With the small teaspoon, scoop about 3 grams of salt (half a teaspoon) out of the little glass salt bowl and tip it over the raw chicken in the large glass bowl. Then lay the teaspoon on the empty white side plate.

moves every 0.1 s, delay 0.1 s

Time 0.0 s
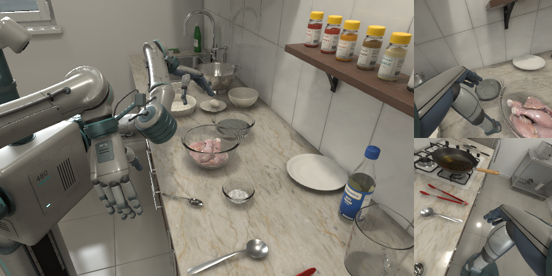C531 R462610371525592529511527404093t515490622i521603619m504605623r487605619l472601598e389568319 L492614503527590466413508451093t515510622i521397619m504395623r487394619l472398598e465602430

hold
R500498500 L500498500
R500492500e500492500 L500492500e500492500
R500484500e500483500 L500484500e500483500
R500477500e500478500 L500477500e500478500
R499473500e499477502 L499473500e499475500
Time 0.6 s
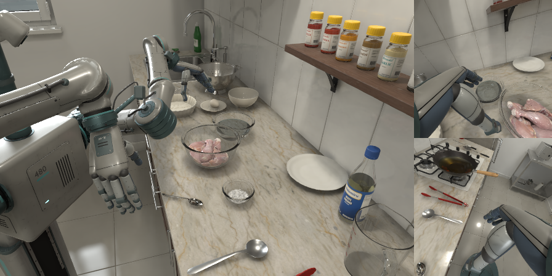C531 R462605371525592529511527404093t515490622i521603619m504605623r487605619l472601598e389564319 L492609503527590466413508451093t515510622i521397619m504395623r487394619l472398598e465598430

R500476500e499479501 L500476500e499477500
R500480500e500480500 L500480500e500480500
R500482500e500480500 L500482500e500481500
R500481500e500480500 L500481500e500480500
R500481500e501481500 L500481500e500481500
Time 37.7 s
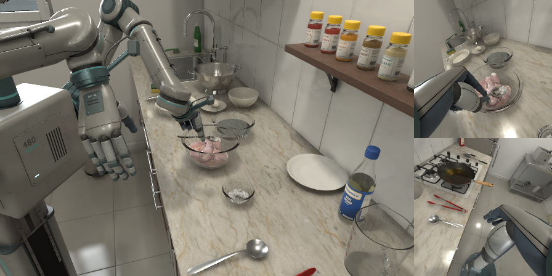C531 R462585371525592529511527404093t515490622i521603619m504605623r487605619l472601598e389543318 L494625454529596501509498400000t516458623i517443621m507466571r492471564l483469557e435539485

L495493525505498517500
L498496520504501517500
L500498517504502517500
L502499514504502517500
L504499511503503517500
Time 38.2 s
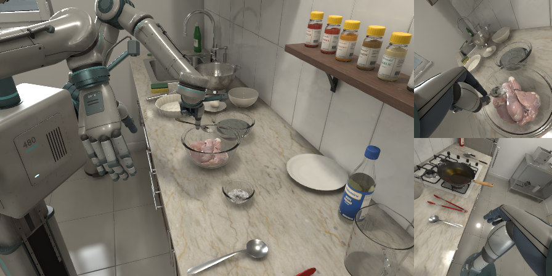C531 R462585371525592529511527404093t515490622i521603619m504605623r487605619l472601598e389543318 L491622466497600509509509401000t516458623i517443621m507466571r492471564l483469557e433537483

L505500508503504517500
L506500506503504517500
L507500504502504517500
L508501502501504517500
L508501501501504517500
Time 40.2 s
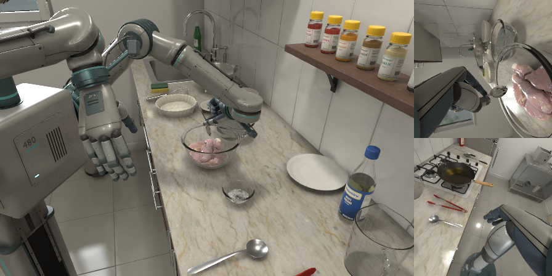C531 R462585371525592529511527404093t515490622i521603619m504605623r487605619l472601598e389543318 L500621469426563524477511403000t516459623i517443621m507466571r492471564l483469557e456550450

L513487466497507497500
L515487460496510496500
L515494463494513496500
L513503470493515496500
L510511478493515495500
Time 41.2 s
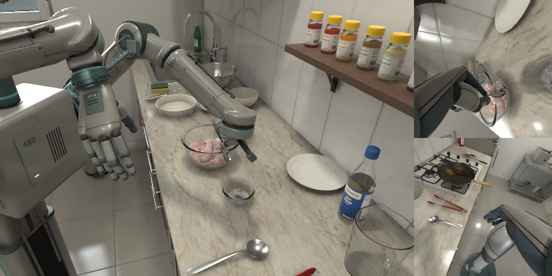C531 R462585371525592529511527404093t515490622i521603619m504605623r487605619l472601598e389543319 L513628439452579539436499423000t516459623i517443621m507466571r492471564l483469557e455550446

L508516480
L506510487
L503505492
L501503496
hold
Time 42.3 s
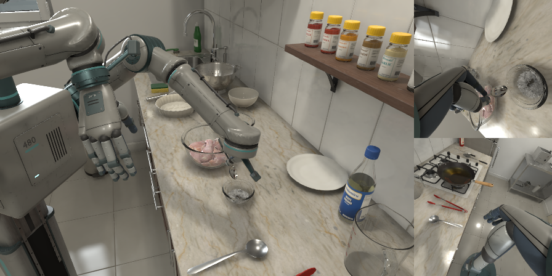C531 R462585371525592529511527404093t515490622i521603619m504605623r487605619l472601598e389543319 L517635431454580539434498425000t516459623i517443621m507466571r492471564l483469557e459557441

L503521496503498505500
L502520498502499503500
L501516499500500500500
L501513499
L502509498498500498500
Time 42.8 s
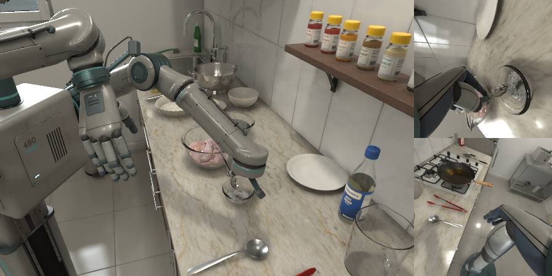C531 R462585371525592529511527404093t515490622i521603619m504605623r487605619l472601598e389543319 L518644429448575541436497423000t516459623i517443621m507466571r492471564l483469557e463567435

L505506496498500498500
L505504495498500498500
L505503495498500497500
L503502497495500495500
L501501499493500492500
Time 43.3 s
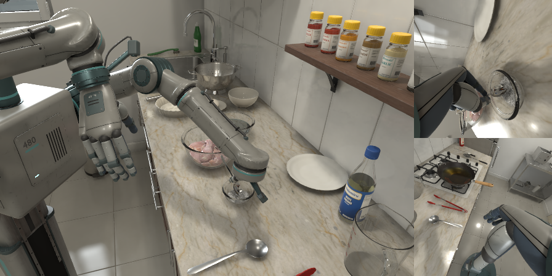C531 R462585371525592529511527404093t515490622i521603619m504605623r487605619l472601598e389543319 L521648427451578538436497423000t516459623i517443621m507466571r492471564l483469557e464570436

L501501500492500491500
L501501499491500491500
L501502499491500492500e497487517
L501501499492500492500
L502499499491500490500
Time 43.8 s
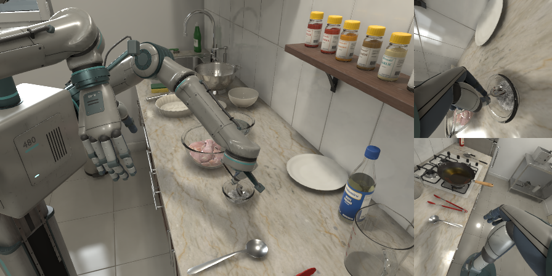C531 R462585371525592529511527404093t515490622i521603619m504605623r487605619l472601598e389543318 L522649426464590525435495424000t516459623i517443621m507466571r492471564l483469557e464563445

L501497500488500487500
L499497502487500486500
L496499504487499486500
L494500506488499487500
L494499507488500488500
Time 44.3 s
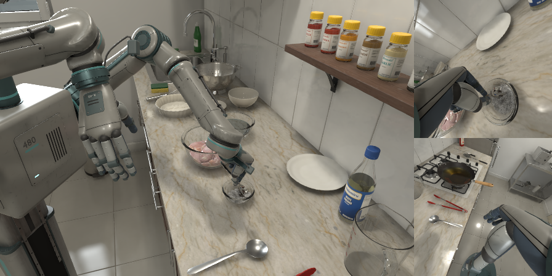C531 R462585371525592529511527404093t515490622i521603619m504605623r487605619l472601598e389543318 L522649426486599505434494425000t516459623i517443621m507466571r492471564l483469557e461556460

L494498506488500487500
L494497505488499487500
L493498503489496488500
L492499500490493489500
L491500499492491489500
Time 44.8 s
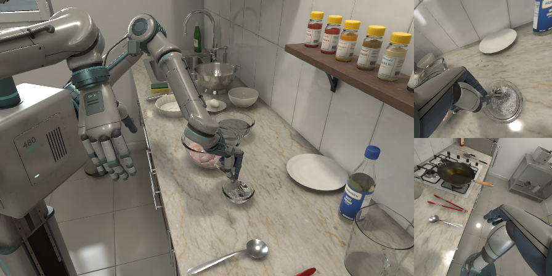C531 R462585371525592529511527404093t515490622i521603619m504605623r487605619l472601598e389543318 L520648427510598482434493425000t516459623i517443621m507466571r492471564l483469557e456552476

L491499499493491490500t500489496
L491499499493491490500
L491498498493490490500
L491497497494488491500
L491496495495487492500
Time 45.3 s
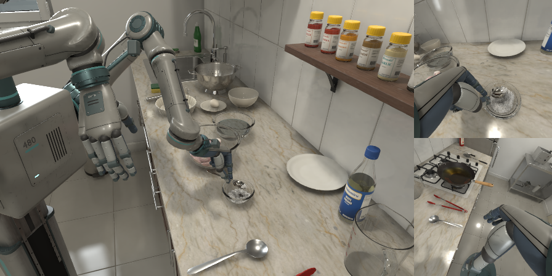C531 R462585371525592529511527404093t515490622i521603619m504605623r487605619l472601598e389543319 L515647426533590472446493416000t516459623i517443621m507466571r492471564l483469557e454551479

L491496494496487493500
L491495493497487493500
L491494493498486493500
L491494493498486494500
L494497496499491497500
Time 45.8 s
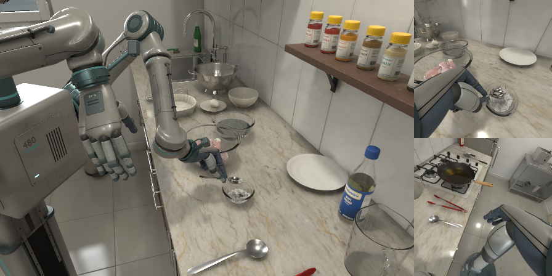C531 R462585371525593529511527404093t515490622i521603619m504605623r487605619l472601598e389543319 L511644423552582476468493406000t516459623i517443621m507466571r492471564l483469557e454549471

hold
hold
hold
hold
hold
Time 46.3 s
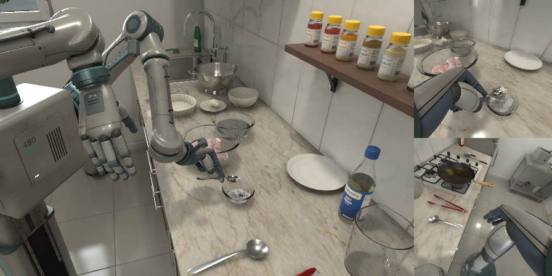C531 R462585371525592529511527404093t515490622i521603619m504605623r487605619l472601598e389543319 L510643423556580480476493403000t516459623i517443621m507466571r492471564l483469557e455549468

hold
hold
hold
hold
hold
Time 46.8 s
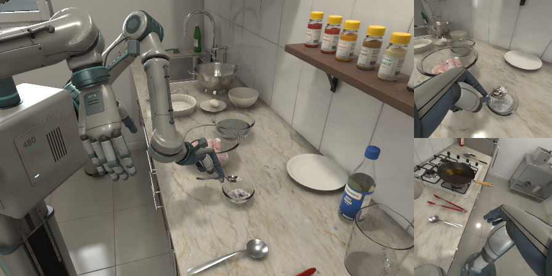C531 R462585371525592529511527404093t515490622i521603619m504605623r487605619l472601598e389543319 L510643423556580480475493403000t516459623i517443621m507466571r492471564l483469557e455549468

hold
L498495505500498502500
L496490512500496504500
L493485519500494505500
L491481525501492507500
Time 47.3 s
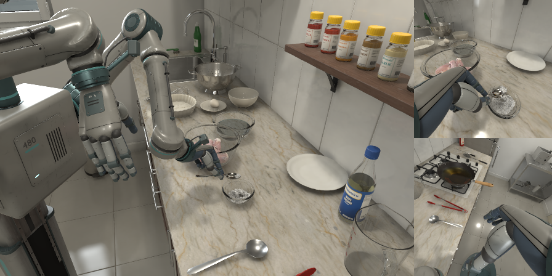C531 R462585371525592529511527404093t515490622i521603619m504605623r487605619l472601598e389543319 L509642424555581481478492403000t516459623i517443621m507466571r492471564l483469557e453548470

L489476532502489510500
L488474537502488511500
L487476539502487512500
L486479539503487513500
L489483535503489513500
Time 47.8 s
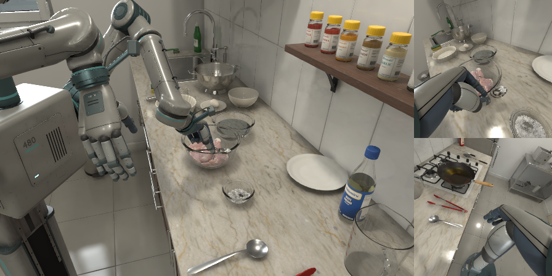C531 R462585371525592529511527404093t515490622i521603619m504605623r487605619l472601598e389543318 L502629443541591493499493400000t516459623i517443621m507466571r492471564l483469557e442543484

L492486532504491515500
L495491525504495516500
L498495520504499517500
L501498515505501517500
L502499512504502517500
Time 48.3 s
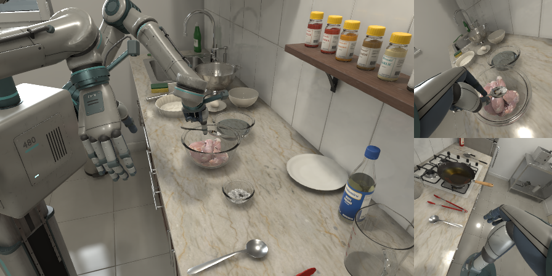C531 R462585371525592529511527404093t515490622i521603619m504605623r487605619l472601598e389543318 L497623459514599503513501401000t516459623i517443621m507466571r492471564l483469557e437540486

L503499509503503517500
L505500508503504517500
L506501506503504517500
L507501504503504517500
L507500503502504517500
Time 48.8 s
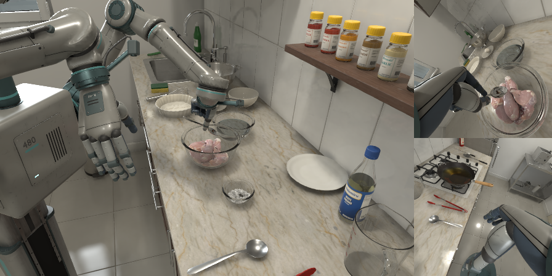C531 R462585371525592529511527404093t515490622i521603619m504605623r487605619l472601598e389543319 L498623465482598510505511401000t516459623i517443621m507466571r492471564l483469557e442540476

L508501502501504517500
L508501502501504516500
L509501501501505516500
L509501500501505517500
L508502499501504517500
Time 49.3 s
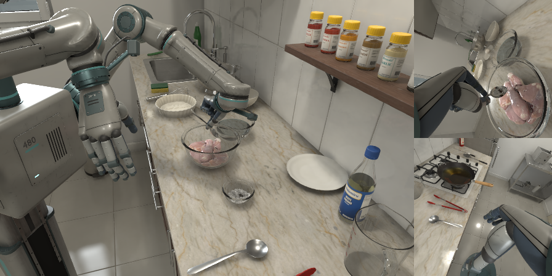C531 R462585371525592529511527404093t515490622i521603619m504605623r487605619l472601598e389543319 L501623466453587515493513401000t516459623i517443621m507466571r492471564l483469557e451544463

L509502499501504517500
L509502500501504516500
L507502500500504514500t502489496
L505501499500503511500
L502500500500502506500
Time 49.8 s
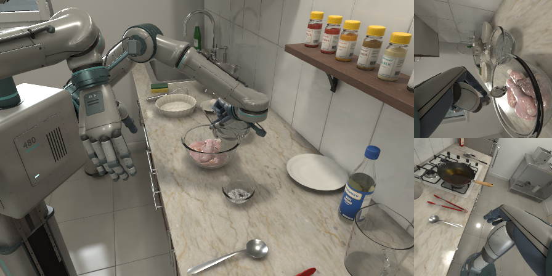C531 R462585371525592529511527404093t515490622i521603619m504605623r487605619l472601598e389543319 L505623466430568520483511402000t516459623i517443621m507466571r492471564l483469557e458553450

hold
L500500500
L500500500500500500500
hold
hold
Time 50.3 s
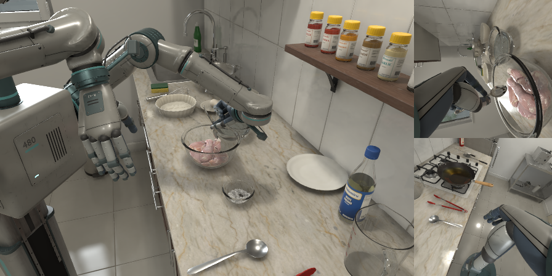C531 R462585371525592529511527404093t515490622i521603619m504605623r487605619l472601598e389543319 L506623466427565522480510403000t516459623i517443621m507466571r492471564l483469557e459555448

hold
hold
hold
hold
hold
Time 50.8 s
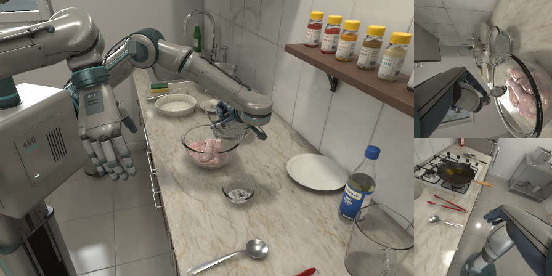C531 R462585371525592529511527404093t515490622i521603619m504605623r487605619l472601598e389543319 L506623466427564522480510403000t516459623i517443621m507466571r492471564l483469557e459555448

hold
hold
hold
hold
hold
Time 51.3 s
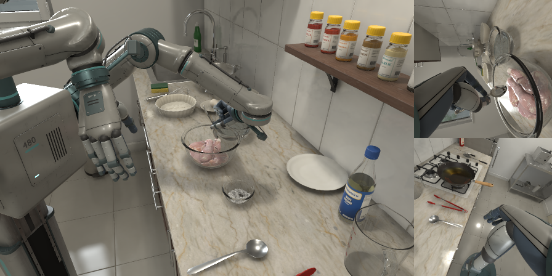C531 R462585371525592529511527404093t515490622i521603619m504605623r487605619l472601598e389543319 L506623466427564522480510403000t516459623i517443621m507466571r492471564l483469557e459555448

L504495489499502500500
L509490477498504499500
L512487465497508498500
L513487459496511497500
L508493463494513496500
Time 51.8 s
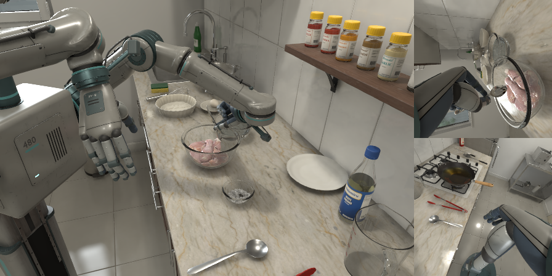C531 R462585371525593529511527404093t515490622i521603619m504605623r487605619l472601598e389543319 L509619457429566525474508404000t516459623i517443621m507466571r492471564l483469557e459556442

L502502471493514495500t500489496
L499509479493514495500
L497515481493515495500
L497520478493515495500
L499523476493514495500
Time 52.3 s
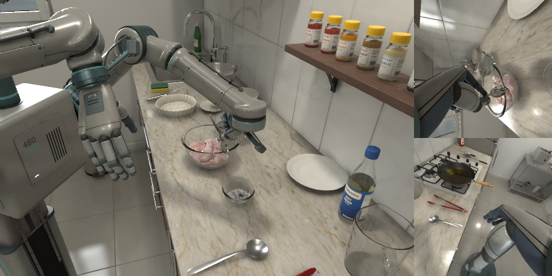C531 R462585371525592529511527404093t515490622i521603619m504605623r487605619l472601598e389543319 L511622442443575534449500414000t516459623i517443621m507466571r492471564l483469557e455551444

L503524474495511497500
L506522474497506498500
L507516480498502499500
L505510486
L503505492
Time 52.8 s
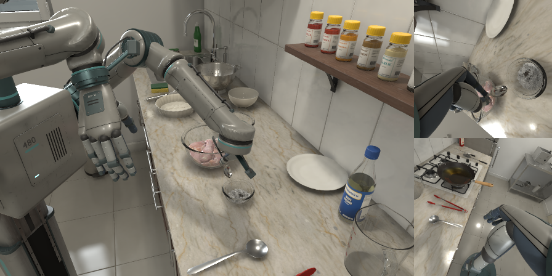C531 R462585371525592529511527404093t515490622i521603619m504605623r487605619l472601598e389543319 L513633429453580536436497423000t516459623i517443621m507466571r492471564l483469557e458555442

L501502497
L500501499
hold
hold
hold
L501509499503500503500
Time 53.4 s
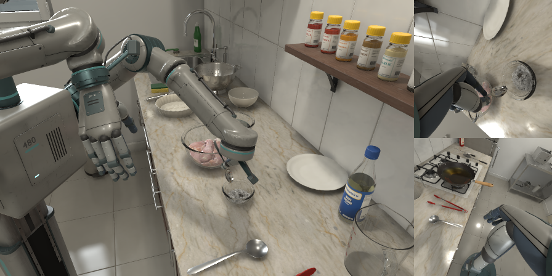C531 R462585371525592529511527404093t515490622i521603619m504605623r487605619l472601598e389543319 L514635426453581536436497423000t516459623i517443621m507466571r492471564l483469557e459557440

L502518498506500506500
L502522497505500505500
L501520498502501502500
L500516499
L501513499499500499500
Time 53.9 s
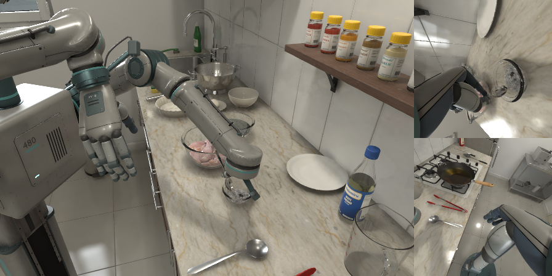C531 R463585371525592529511527404093t515490622i521603619m504605623r487605619l472601598e389543319 L514643426448575541436497423000t516459623i517443621m507466571r492471564l483469557e462565435

L503509498497500497500
L504506496496500496500
L505503495496500496500
L504503496496500496500
L503503498495500494500
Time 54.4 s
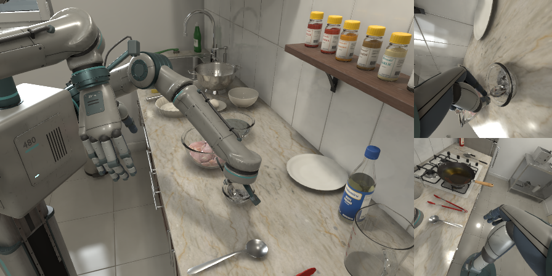C531 R462585371525592529511527404093t515490622i521603619m504605623r487605619l472601598e389543319 L516648424452579537436497424000t516459623i517443621m507466571r492471564l483469557e463567436

L502502499493500492500
L501502500491500490500
L501502499489500489500
L500502499489499489500e497487523
L500502500490499489500
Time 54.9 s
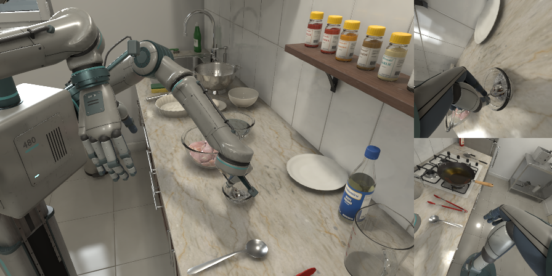C531 R462585371525592529511527404093t515490622i521603619m504605623r487605619l472601598e389543318 L518650423465590525435496424000t516459623i517443621m507466571r492471564l483469557e464562446

L500500500489500488500
L500498500487500487500
L499499502487500486500
L498500503487500486500
L497501504487500487500
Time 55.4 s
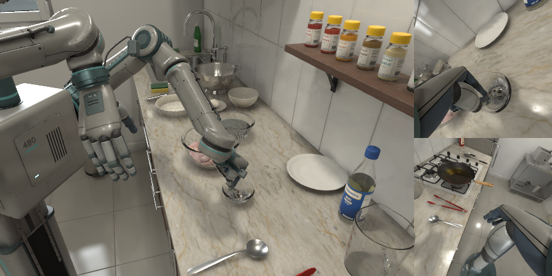C531 R462585371525592529511527404093t515490622i521603619m504605623r487605619l472601598e389543318 L518650422488599503434494425000t516459623i517443621m507466571r492471564l483469557e461556461

L497501504488499487500
L497500503490499489500
L497499503491500491500
L496498504491500491500
L495497505491499490500
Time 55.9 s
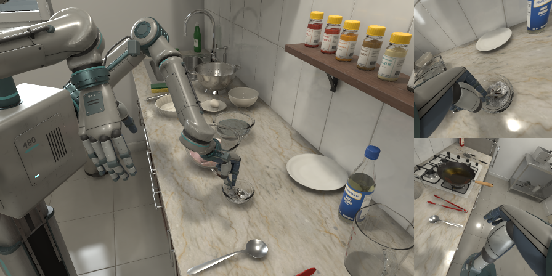C531 R462585371525592529511527404093t515490622i521603619m504605623r487605619l472601598e389543318 L518650423510598482432493427000t516459623i517443621m507466571r492471564l483469557e458554475

L494497503492494491500
L492497500493490492500
L492497499494488492500
L493496498495487492500
L493495498496486493500
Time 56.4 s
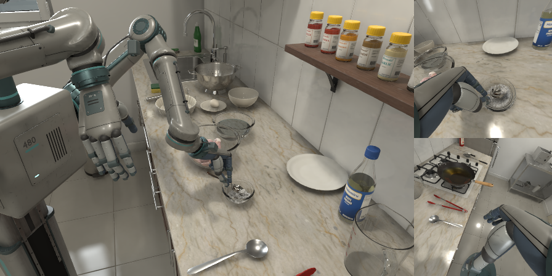C531 R462585371525592529511527404093t515490622i521603619m504605623r487605619l472601598e389543319 L515648423529591470441493420000t516459623i517443621m507466571r492471564l483469557e455554481

L492495498496486493500
L492495498497486493500
L493494498497486494500
L493494497497485494500
L493495498498486494500
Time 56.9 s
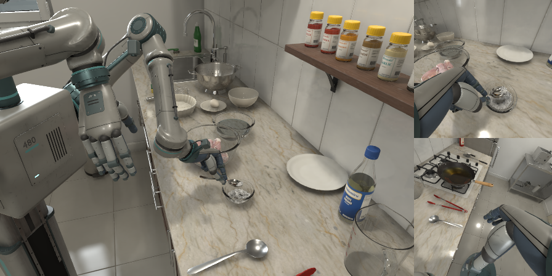C531 R462585371525592529511527404093t515490622i521603619m504605623r487605619l472601598e389543319 L511645423549583474463493407000t516459623i517443621m507466571r492471564l483469557e456552474

L496496498499492497500
hold
L500500500500500500500
hold
hold
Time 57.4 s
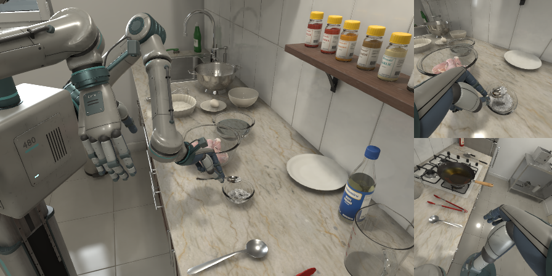C531 R462585371525592529511527404093t515490622i521603619m504605623r487605619l472601598e389543319 L510643422556580479475492403000t516459623i517443621m507466571r492471564l483469557e456551470

L500500500
hold
hold
hold
hold
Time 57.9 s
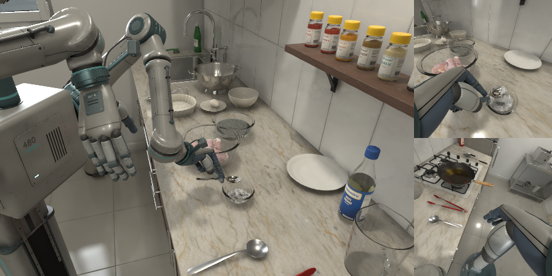C531 R462585371525592529511527404093t515490622i521603619m504605623r487605619l472601598e389543319 L510643422556580479475492403000t516459623i517443621m507466571r492471564l483469557e456551470

hold
L497495505500498502500
L493490511501496504500
L489486518501494505500
L486481524501492507500
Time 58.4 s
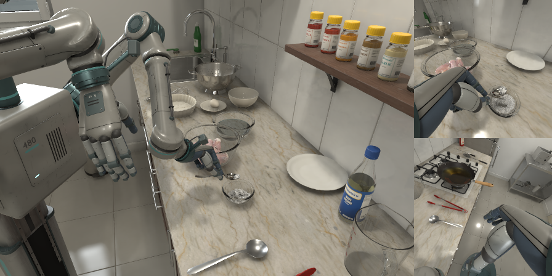C531 R462585371525592529511527404093t515490622i521603619m504605623r487605619l472601598e389543319 L508641424554582481478492403000t516459623i517443621m507466571r492471564l483469557e455550472

L483477530502489510500
L480475534502487511500
L479476536502487512500
L479478536502487512500
L481482534503489513500
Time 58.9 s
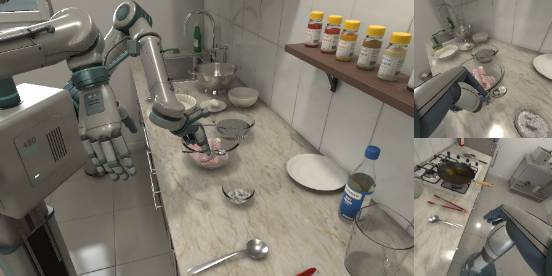C531 R462585371525592529511527404093t515490622i521603619m504605623r487605619l472601598e389543318 L498629441541591493499493400000t516459623i517443621m507466571r492471564l483469557e443544485

L485486531504492515500
L491491525504495517500
L496494520505498518500
L500497515505501517500
L502499512504502517500
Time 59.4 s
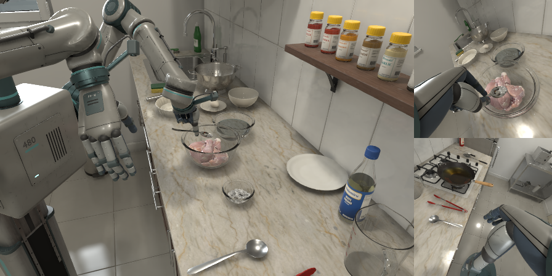C531 R462585371525592529511527404093t515490622i521603619m504605623r487605619l472601598e389543318 L490623457514599503512501401000t516459623i517443621m507466571r492471564l483469557e435541489

L503500510503502517500
L504500508503503517500
L506500506503504517500
L507501504502504517500
L507501503502504517500
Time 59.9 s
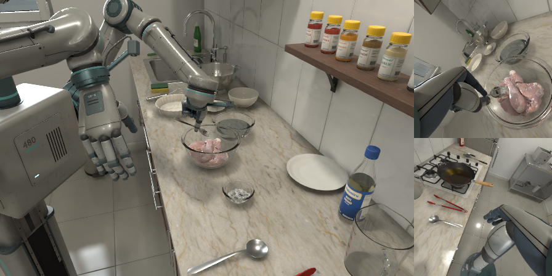C531 R462585371525592529511527404093t515490622i521603619m504605623r487605619l472601598e389543319 L491623463482598510505511401000t516459623i517443621m507466571r492471564l483469557e440540480

L507501502502504517500
L508501501501504516500
L509501501501505516500
L509501500501505517500
L509502500501504517500
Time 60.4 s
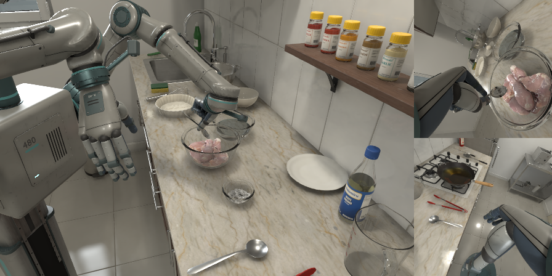C531 R462585371525592529511527404093t515490622i521603619m504605623r487605619l472601598e389543319 L494623464453587515493514401000t516459623i517443621m507466571r492471564l483469557e448542467

L509502500500504517500
L509502500500504517500
L507502499501504514500
L505501499501503510500
L502500500500502506500
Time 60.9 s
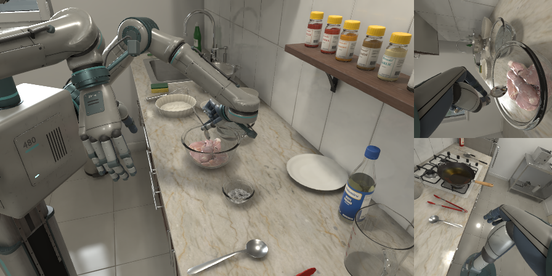C531 R462585371525593529511527404093t515490622i521603619m504605623r487605619l472601598e389543319 L498623464430568521482511402000t516459623i517443621m507466571r492471564l483469557e455549453

hold
hold
L500500500
hold
hold
